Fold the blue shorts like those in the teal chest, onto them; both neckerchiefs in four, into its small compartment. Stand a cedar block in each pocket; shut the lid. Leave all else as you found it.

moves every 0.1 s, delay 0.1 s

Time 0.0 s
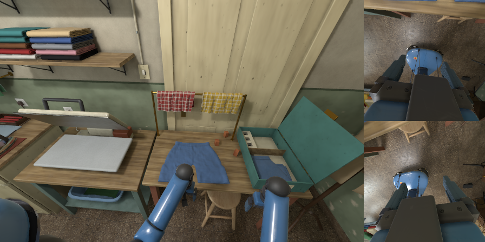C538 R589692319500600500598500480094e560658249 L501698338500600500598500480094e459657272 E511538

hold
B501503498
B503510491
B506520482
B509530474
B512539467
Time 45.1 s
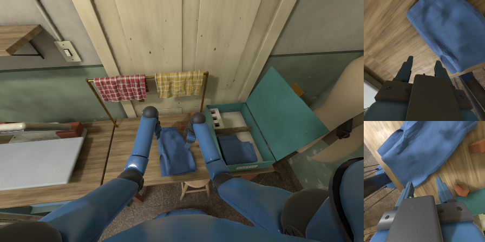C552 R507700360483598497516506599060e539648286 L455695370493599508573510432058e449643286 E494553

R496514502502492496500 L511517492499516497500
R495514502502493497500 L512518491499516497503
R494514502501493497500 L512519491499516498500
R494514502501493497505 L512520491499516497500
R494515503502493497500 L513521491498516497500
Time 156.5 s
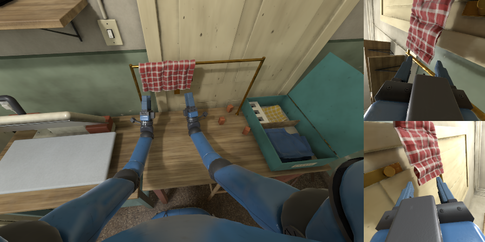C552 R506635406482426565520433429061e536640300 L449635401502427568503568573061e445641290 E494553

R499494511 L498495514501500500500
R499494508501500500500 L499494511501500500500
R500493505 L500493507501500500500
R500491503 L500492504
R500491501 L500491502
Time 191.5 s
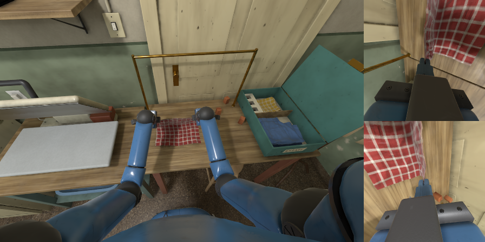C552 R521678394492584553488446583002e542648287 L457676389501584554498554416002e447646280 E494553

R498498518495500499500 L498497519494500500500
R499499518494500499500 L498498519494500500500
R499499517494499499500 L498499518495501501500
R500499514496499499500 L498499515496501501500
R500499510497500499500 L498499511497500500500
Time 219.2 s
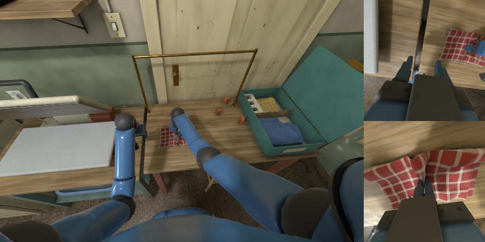C552 R492708377500600500600500505008e525632306 L440671355498595530600499509059e442652267 E494553

hold
hold
hold
R501501500
R501501499
R501502499500500500495
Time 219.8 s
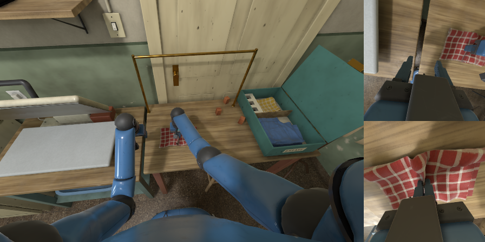C552 R492708377500600500600500505007e525632306 L440671355498595530600499509059e442652267 E494553

hold
hold
hold
hold
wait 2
R501499499
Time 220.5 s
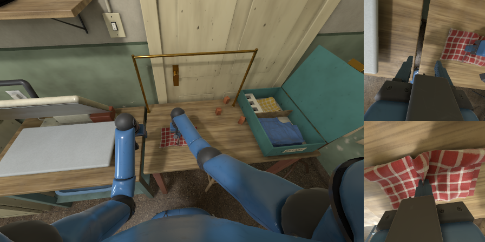C552 R492708377500600500600500505002e525633306 L440671355498595530600499509059e442652267 E494553

R501495499
R500491499
R500487499
R500486500501500499500
R500486500
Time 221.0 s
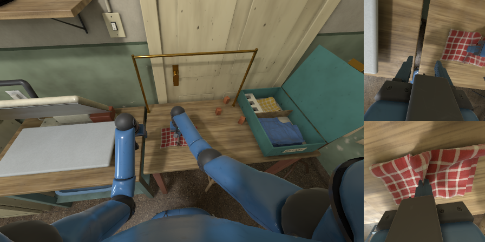C552 R492703377500600501600500505002e525634304 L440671355498595530600499509059e442652267 E494553

R500487499
R500487500
R501487500
R501487500
R500487500501500500500
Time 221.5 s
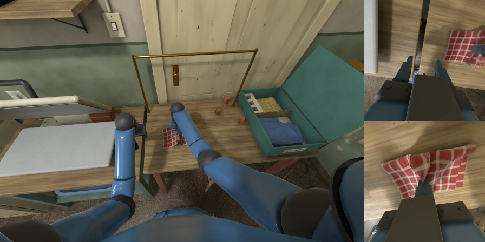C552 R492695376501600501600499505002e526635303 L440671355498595530600499509059e442652267 E494553

R500487500
R500489499
R500492500
hold
hold
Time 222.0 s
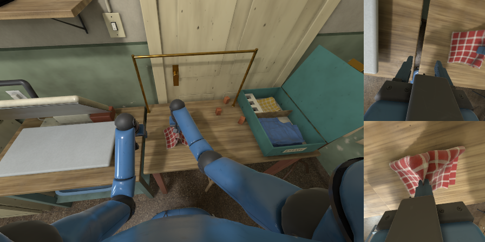C552 R492691377501600502600499505002e526635303 L440671355498595530600499509059e442652267 E494553

hold
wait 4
R500496500
R500492500501500500500
R500487500
R500484500501500501500
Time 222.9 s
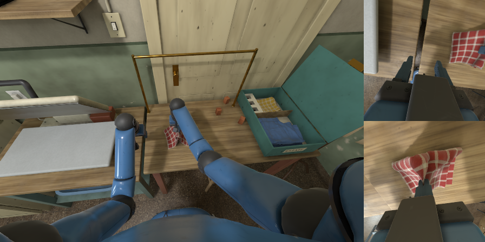C552 R492687377501600503600499505002e526635303 L440671355498595530600499509059e442652267 E494553

R499483500502500501500
R500483500
R500483500501500500500
R500483500502500500500
R500483500
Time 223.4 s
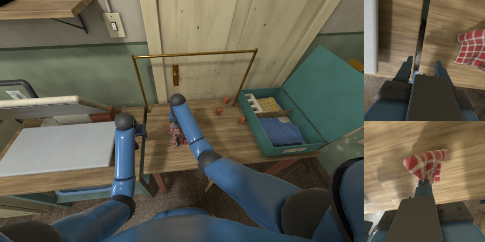C552 R492678377500600506600500505002e526635302 L440671355498595530600499509059e442652267 E494553

R500483500502500500500
R500483500503500501500
R500483500503500501500
R500483500503500500500
R499483500503500500500
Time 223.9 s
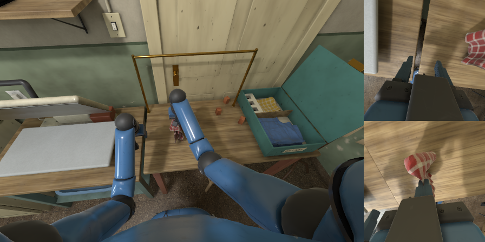C552 R492669377499599511600501505002e525636302 L440671355498595530600499509059e442652267 E494553

R500483500503500500500
R500483501503500500500
R500483501503500500500
R500483501503500501500
R500486501503500501500
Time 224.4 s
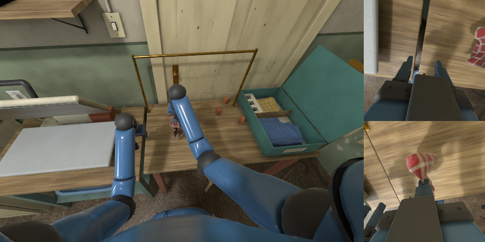C552 R492659377498599517600501505002e525635302 L440671355498595530600499509059e442652267 E494553

R500490501502500500500
R500495500
hold
hold
hold
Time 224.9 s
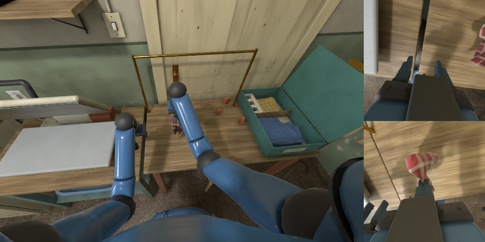C552 R492657377498598519600501506002e525635302 L440671355498595530600499509059e442652267 E494553

hold
hold
hold
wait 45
B501496500
B503488500
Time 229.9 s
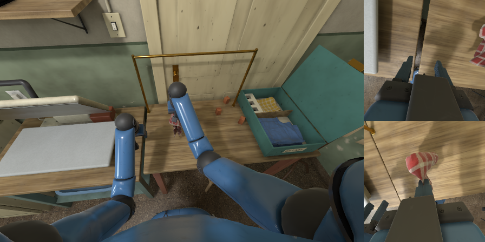C552 R492657378498598519600501506002e525635303 L440671355498595530600499509059e443652267 E494553

B505478500
B506469500
B508462500
B509455499
B511449499
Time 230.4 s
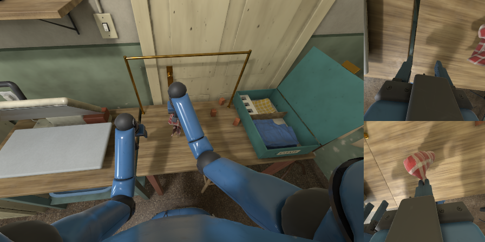C552 R492657378498598519600501505002e528635303 L440671355498595530600499509059e445652268 E494553

B512444500
B513440500
B513437500
B514435500
B514434500
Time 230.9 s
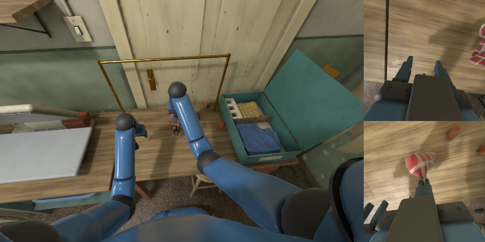C552 R492657377498598519600501506002e528635303 L440671355498595530600499509059e446652268 E494553

B514433499
L500500500 B514435499
B513437500
B513441500
B512445500
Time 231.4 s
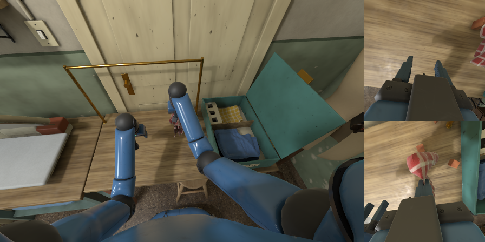C552 R492657377498598519600501506002e527635303 L440671355498595530600500509059e445652268 E494553

B510451500
B509458500
B507466499
B506473499
B504481500
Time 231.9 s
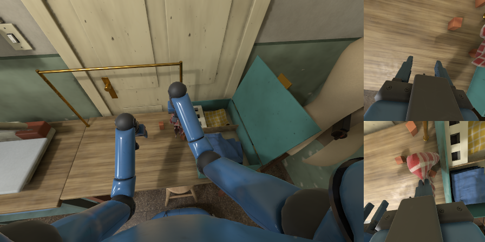C552 R492657377498598519600501506002e525635302 L440671355498595530600500509059e443652267 E494553

B502490500
hold
hold
hold
hold
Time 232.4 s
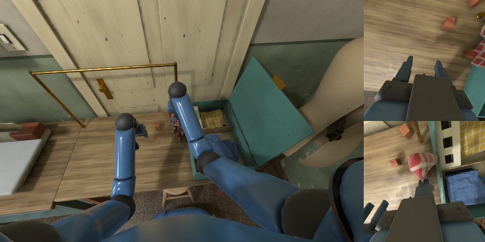C552 R492657378498598519600501506002e525635302 L440671355498595530600499509059e442652267 E494553

hold
hold
hold
hold
hold
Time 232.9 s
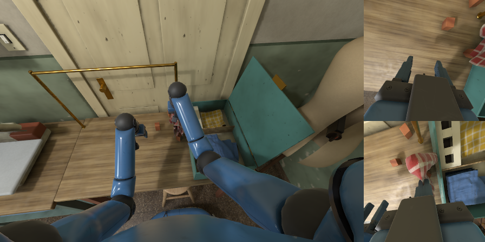C552 R492657377498598519600501506002e524635302 L440671355498595530600499509059e442652267 E494553

hold
hold
hold
hold
hold
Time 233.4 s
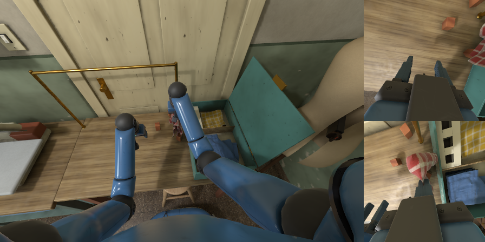C552 R492657377498598519600501506002e525635302 L440671355498595530600499509059e442652267 E494553

hold
hold
hold
hold
hold
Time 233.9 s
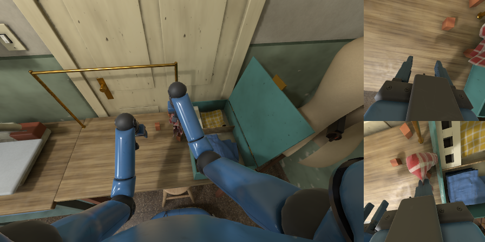C552 R492657377498598519600501506002e525635302 L440671355498595530600499509059e442652267 E494553

hold
hold
R502500503
R504500506501501500500
R506501509501502500500
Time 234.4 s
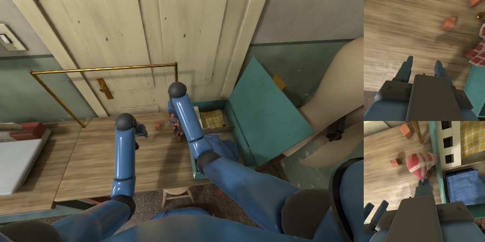C552 R493657379498598519600501505002e525635303 L440671355498595530600499509059e442652267 E494553

R508502512501503500500
R509502513502503500500
R510502512502503499500
R510503511502503499500
R509503510502503500500
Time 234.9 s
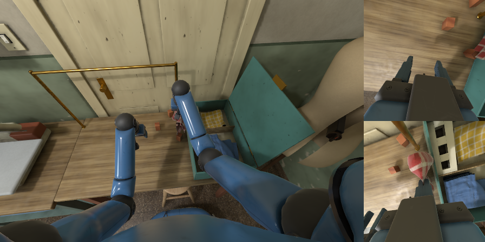C552 R497658385500598522600500500002e526633305 L440671355498595530600499509059e442652267 E494553

R510503509501502500500
R511503509501502500500
R511504508500502500500
R511506507500502500500
R511506507
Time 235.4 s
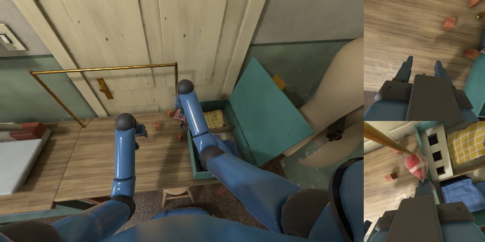C552 R503660390501597523600500496002e529633307 L440671355498595530600499509059e442652267 E494553

R511506507500501500500
R511506507500502500500
R512507507500502500500
R513507506500502500500
R512506506
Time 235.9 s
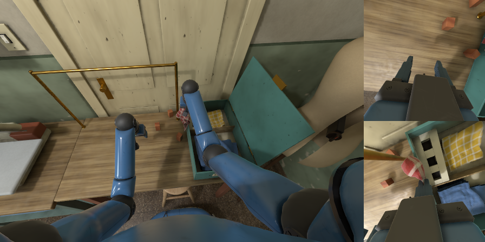C552 R510664394502597522600500493002e532632308 L440671355498595530600499509059e442652267 E494553

R512506506500501500500
R512506506
R512505505500501500500
R512505505
R513505506
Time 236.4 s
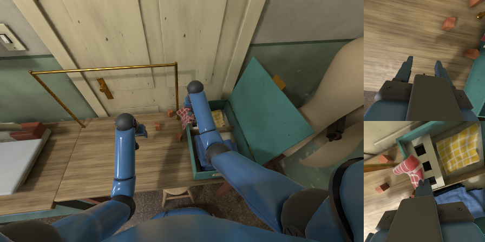C552 R516668397502597522600500491002e535632310 L440671355498595530600499509059e442652267 E494553

R513505506
R512505505
R512505505
R513504505
R513504505
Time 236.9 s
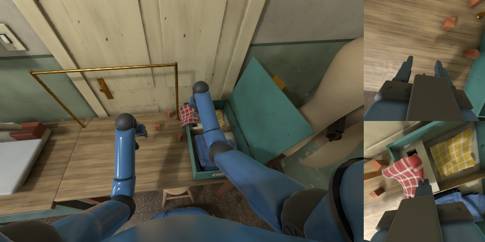C552 R523671400502597522600500491002e538632311 L440671355498595530600499509059e442652267 E494553

R513505505
R512505505
R510504504
R508502502
hold
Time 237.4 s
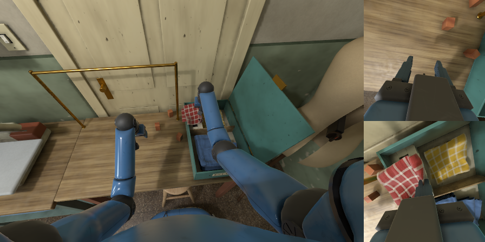C552 R530673403502597522600500491002e541631312 L440671355498595530600499509059e442652267 E494553

R501500500499500500500
hold
hold
hold
hold
hold
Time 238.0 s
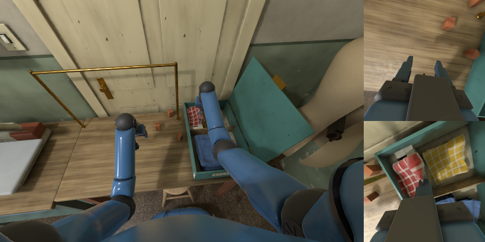C552 R530674403502598522600500491002e541631312 L440671355498595530600499509059e442652267 E494553

R502501500
R505503501
R509505501
R511507502
R512508503
R511507502
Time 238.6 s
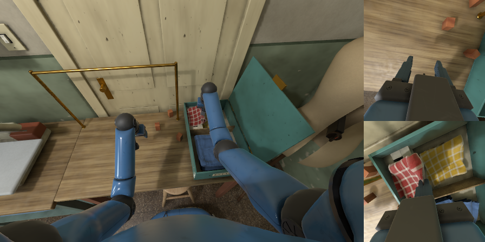C552 R534676404502598521600500491002e543631313 L440671355498595530600499509059e442652267 E494553

R511506502
R512507502
R512507502
R511507502
R512506503
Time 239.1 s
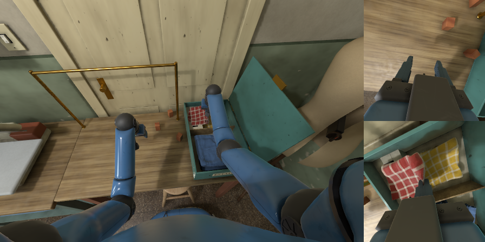C552 R541681405502598521600500491002e546631313 L440671355498595530600499509059e442652267 E494553

R512507502
R511507502
R512507502
R512506502499500500500
R512506502
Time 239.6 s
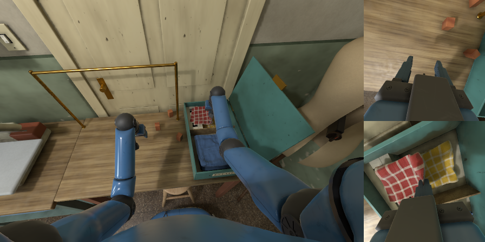C552 R547685406502598521600500491002e549629314 L440671355498595530600499509059e442652267 E494553

R512506502
R512506502
R512506502
R512506501
R513506502
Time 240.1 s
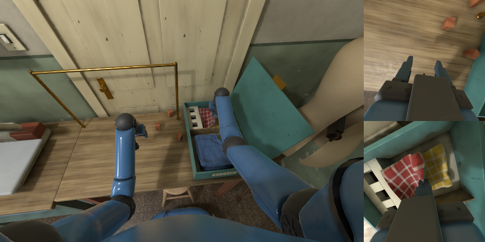C552 R554688407502598520600500491002e551628316 L440671355498595530600499509059e442652267 E494553

R512506502
R511506502499500500500
R512507502
R512507501
R511508501
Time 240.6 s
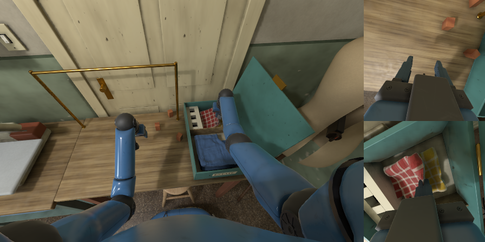C552 R561692409502598519600500491002e555626318 L440671355498595530600499509059e442652267 E494553

R510508501
R510508501
R508507501
R505505501
R503502500
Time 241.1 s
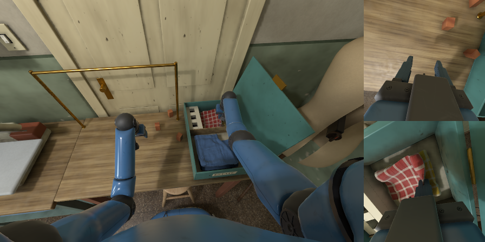C552 R566697409502598519600500491002e557623320 L440671355498595530600499509059e442652267 E494553

R501500500
hold
hold
R500499500500500500527
hold
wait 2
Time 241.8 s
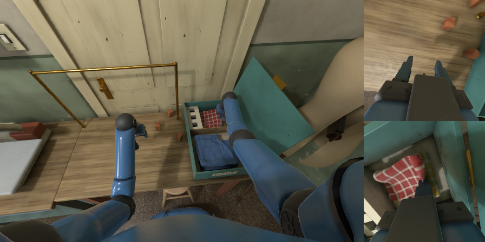C552 R566697409502598520600500491008e557623320 L440671355498595530600499509059e442652267 E494553

hold
hold
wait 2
R502497500
R503493501
R503488501
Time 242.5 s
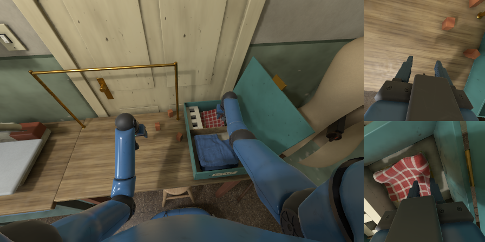C552 R567696409502598520600500491029e557623320 L440671355498595530600499509059e442652267 E494553

R503484501
R503483499
R501483498
R500484498
R499484498
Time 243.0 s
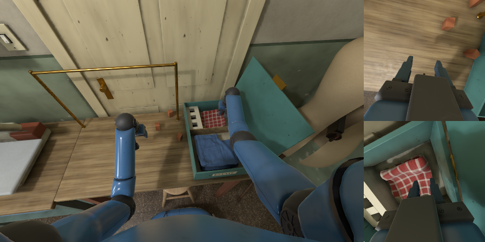C552 R568688409502598520600500491029e558625318 L440671355498595530600499509059e442652267 E494553

R498484497501500500500
R497484497
R495484497
R493484496
R492485495
